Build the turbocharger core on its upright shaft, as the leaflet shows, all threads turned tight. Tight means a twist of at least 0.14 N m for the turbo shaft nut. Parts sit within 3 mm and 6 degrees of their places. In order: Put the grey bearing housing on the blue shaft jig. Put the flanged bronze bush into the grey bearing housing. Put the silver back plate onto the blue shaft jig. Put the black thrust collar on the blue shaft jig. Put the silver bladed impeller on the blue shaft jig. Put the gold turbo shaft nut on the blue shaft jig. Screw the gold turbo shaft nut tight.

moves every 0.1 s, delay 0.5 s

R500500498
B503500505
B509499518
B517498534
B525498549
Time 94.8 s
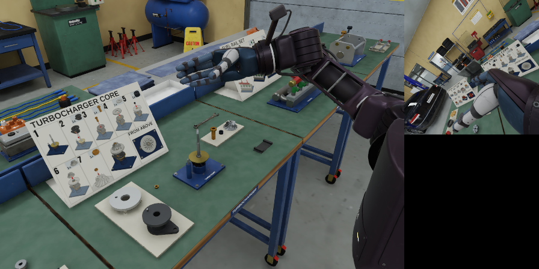C533 R493550383423512437439518577081t513490603i518589604m503590605r489590602l476588586e566569446

B531497560
B534497566
B535498568
R501499498 B533498564
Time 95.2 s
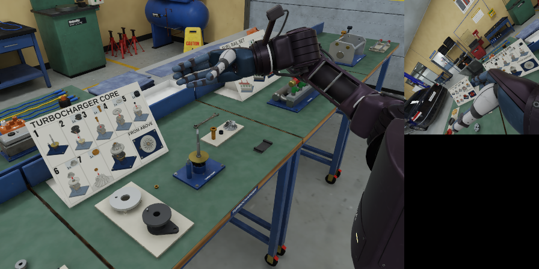C533 R489549379427512433435518574081t513490603i518589604m503590605r489590602l476588586e557569447

B528498555
B522498542
B514499527
hold
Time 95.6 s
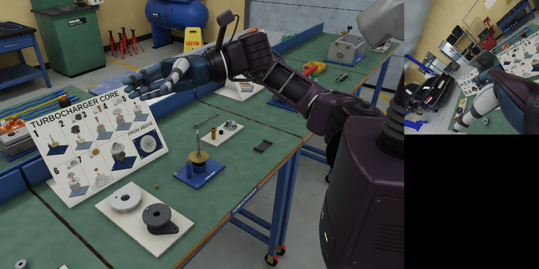C533 R467550366441512420423519560081t513490603i518589604m503590605r489590602l476588586e522569444

hold
hold
hold
hold
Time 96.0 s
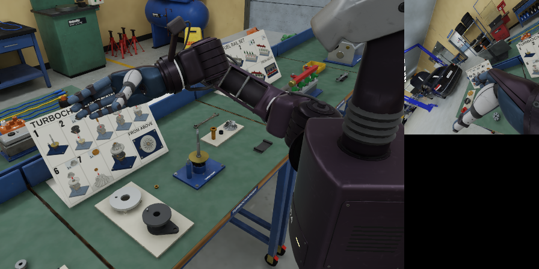C533 R454550353452512413415519550081t513490603i518589604m503590605r489590602l476588586e499569439

hold
hold
hold
R501500499
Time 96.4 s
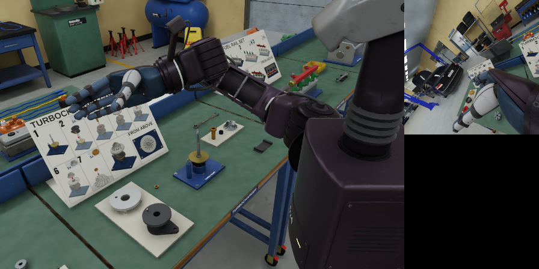C533 R456549353452512413415518550081t513490603i518589604m503590605r489590602l476588586e499569439

R501505499e501506501
R500513498e501513501
R500520498e501521500
R500525499e501525501
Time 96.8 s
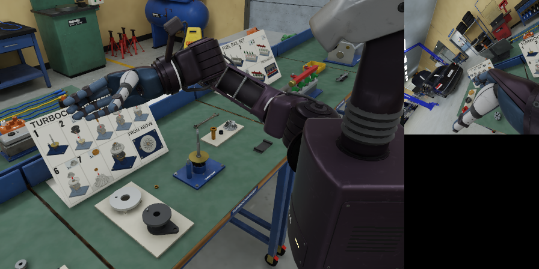C533 R455550353452512413415518550081t513490603i518589604m503590605r489590602l476588586e499569439

R501527499e501526502
R501524499e501523501
R501520498e501520501
R501521498e501521500
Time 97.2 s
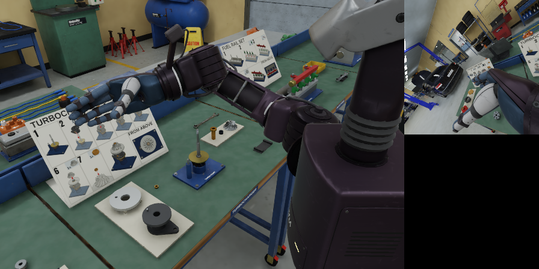C533 R455555353452512413415518550081t513490603i518589604m503590605r489590602l476588586e499575439

R500522498e500523500
R500519499e500521500
R501513499e501516500
R501506499e501509500
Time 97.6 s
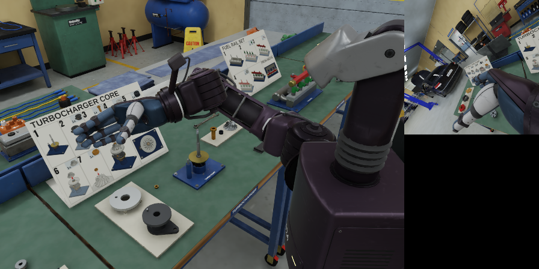C533 R455565353452512413415518550081t513490603i518589604m503590605r489590602l476588586e499584439

hold
hold
hold
hold
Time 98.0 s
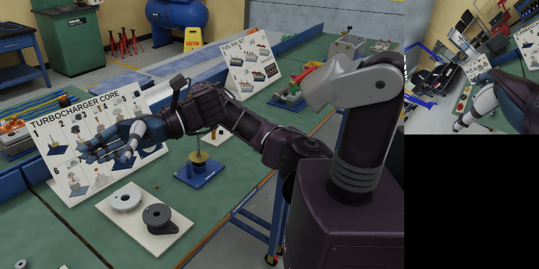C533 R455573353452512413415518550081t513490603i518589604m503590605r489590602l476588586e499593439

hold
Rt500497499i500504498m500501499
Rt500490495i500511494m500507496r500504498l500502499
Rt498485491i500517489m500515491r500510494l500506496
Rt500483487i500518487m500516489r500517489l498513490
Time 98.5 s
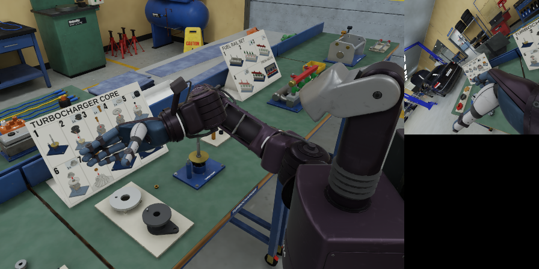C533 R455574353452512413415518550081t513490603i518589604m503590605r489590602l476588586e499594439

Rt500488490i500513490m500511492l498514487
Ri500507492m500509493l499510490
Rm500505496r500506495
Ri500502498r500504496l500503496
R501500500t500501501m501500500r500501499
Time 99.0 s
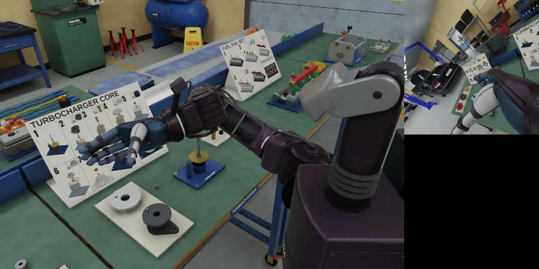C533 R455574353452512413415518550081t512476596i518603597m503602598r489599597l476593582e499594439

R501502507503498499500t500503502i500498502m500498501e513499511
R501504516507495498500t500501501e525500520
R502508528511492498500t500504503i500497502
R503512536513490498500t500499500i500499501m500500501
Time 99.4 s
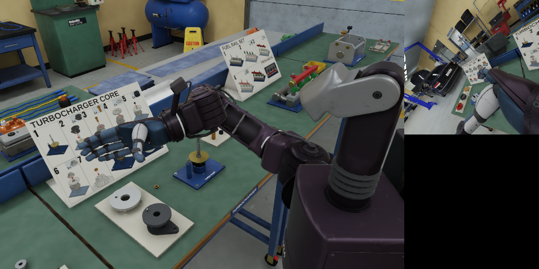C533 R455574353452512413415518550081t512469589i518610590m503610591r489610589l475602574e499594439

R503515537515489498500
R502518535516489498500i500501500
R502523533516489498500
R502526532516489499500
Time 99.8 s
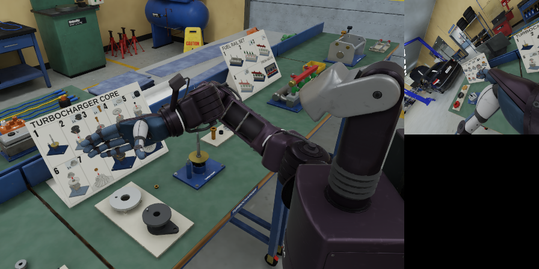C533 R456576360458521412412516546081t512471591i518608591m503608592r489609590l475602574e508594446

R502530530517489500500
R501534528517489500500
R501538525517490500500
R501541524517490501500
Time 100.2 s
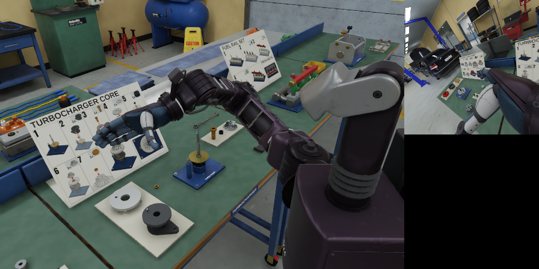C533 R457585376473541413406510534081t512470591i518608592m503609593r489609590l475602573e524599454

R502544521517490502500
R502548519517491503500
R501551516517491503500
R501551514516492503500
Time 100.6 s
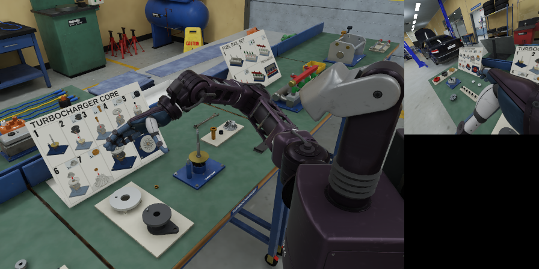C533 R458600389486561422402504520081t512470591i518608592m503609593r489609590l475603573e535602457

R501552511515493503500
R501552509514493504500
R501546506511494504500
R501538504509495503500
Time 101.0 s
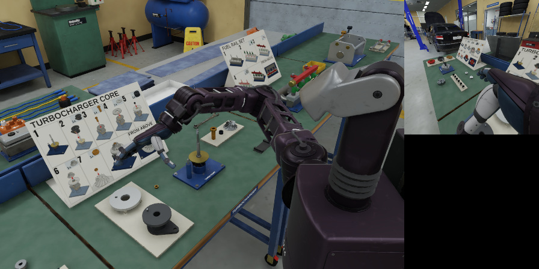C533 R459621398494578438400497506081t512470591i518608592m503609593r489609590l475603573e541604458

R501527502507497502500
R500515500504499501500
R500506499
hold
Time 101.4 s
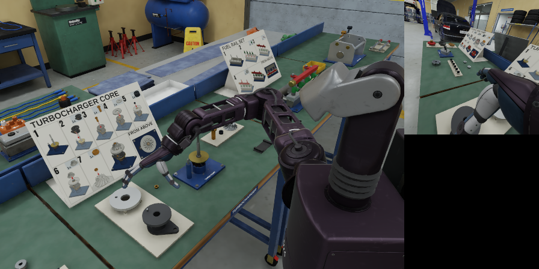C533 R459643403495588453401491494081t512470591i518608592m503609593r489609590l475603572e543606458

hold
hold
Rl500501499
R500500499
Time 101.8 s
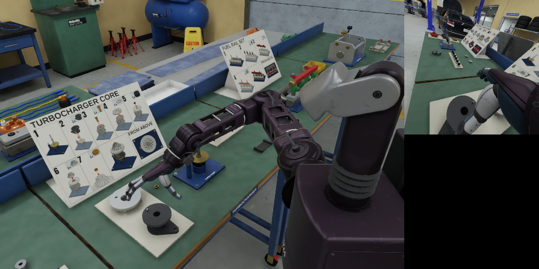C533 R459651404494591459401490491081t512470591i518608592m503609593r489609590l475603572e543607458

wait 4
R500499498
hold
hold
hold
R502509497
R503519495500499500500
R503524495
R502525497
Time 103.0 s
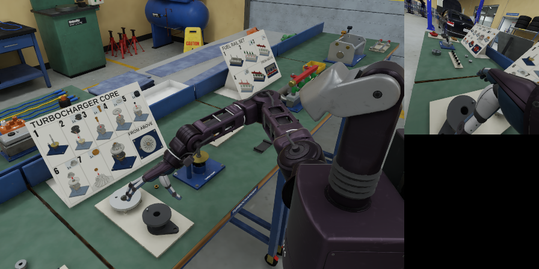C533 R459651404494591459401490491081t512470591i518608592m503609593r489609590l475604571e543608458

R501524497
R501521497
R501517498
R500512499
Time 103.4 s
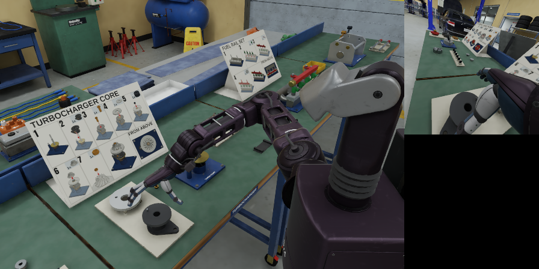C533 R460657403495591459401490490081t512470591i518608592m503609593r489609590l475604571e542609458

R500506499
R501502499501500500500
hold
hold
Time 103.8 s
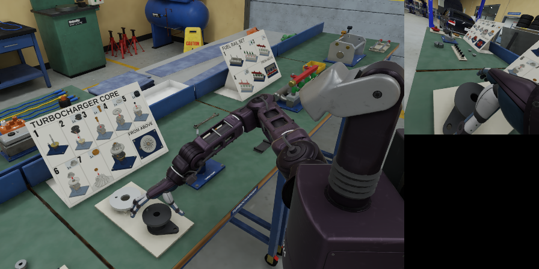C533 R461666403495591459401490490081t512470591i518608592m503609593r489609590l475604571e541611458

Rt500503502i500493505m500494504r500495504l501496505
Rt500504503
Ri500493505m500495504r500495504l501496505
Rt500503502i500494504m500495503r500495504l501495504
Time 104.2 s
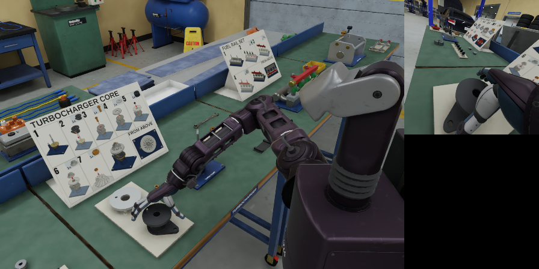C533 R461668403495591459401490490081t512470591i518608592m503609593r489609590l475604571e540612458

Rt500502502i500494504m500495504r500495504l501495504
Rt500503502i500494504r500494504l500495504
Rt500503502i500494503m500496503r500494504l500492506
Rt500504502i500494503m500495503r500494504l500491506
R500500499t500504503i500494503m500495503r500494503
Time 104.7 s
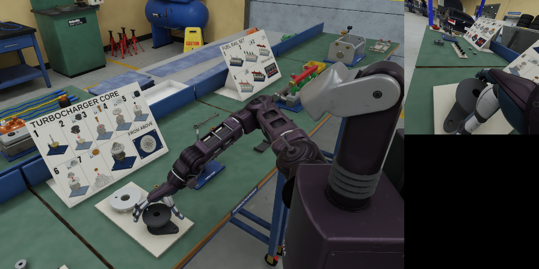C533 R461668403495591459401490490081t512474594i518601597m503603597r489604594l476600576e540612458

Rt500505503i500501500m500495503r500493503
Rm500495503r500493502l500496502
Rt500504502m500495502l500496502
Rt500505503i500499500m500494501r500494500
